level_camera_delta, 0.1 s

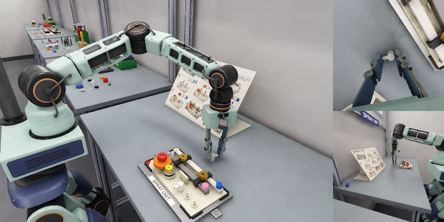R 166 491 604, 0 100 0, -98 0 -18, 30. Base. Camera 525, -1 47 88, 100 1 0

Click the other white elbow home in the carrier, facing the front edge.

R500500500500500500470
